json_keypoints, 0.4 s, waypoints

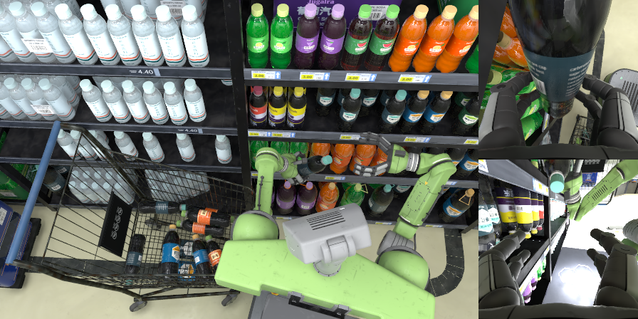R 489 -61 1184, 0 100 -7, -100 0 -5, 102, tips 18 -59 146, 18 59 147, -18 58 147, -18 -59 146. L 495 124 954, 39 -47 -80, -91 -33 -25, 52, tips 19 33 146, 18 -35 146, -18 -37 146, -18 36 146. Base. Camera -250 86 2432, 43 17 -88, 27 -96 -5
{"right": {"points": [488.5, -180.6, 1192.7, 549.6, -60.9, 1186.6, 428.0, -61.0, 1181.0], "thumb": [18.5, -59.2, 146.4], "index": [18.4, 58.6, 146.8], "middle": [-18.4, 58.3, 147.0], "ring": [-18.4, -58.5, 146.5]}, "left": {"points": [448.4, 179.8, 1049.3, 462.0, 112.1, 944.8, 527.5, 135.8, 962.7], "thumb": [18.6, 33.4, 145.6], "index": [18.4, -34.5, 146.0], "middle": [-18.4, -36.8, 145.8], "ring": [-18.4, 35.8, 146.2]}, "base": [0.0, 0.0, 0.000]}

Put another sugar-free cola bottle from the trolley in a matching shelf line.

{"right": {"points": [488.2, -180.6, 1192.8, 549.4, -60.8, 1186.8, 427.5, -61.0, 1181.1], "thumb": [18.5, -59.3, 146.4], "index": [18.4, 58.6, 146.6], "middle": [-18.4, 58.6, 146.9], "ring": [-18.4, -59.5, 146.3]}, "left": {"points": [472.4, 134.5, 1084.6, 467.8, 31.6, 1016.7, 523.4, 40.6, 1023.1], "thumb": [18.3, -1.6, 132.5], "index": [22.4, 13.5, 125.0], "middle": [-14.4, 14.2, 123.8], "ring": [-15.4, -15.3, 122.2]}, "base": [-0.1, 0.0, 0.000]}
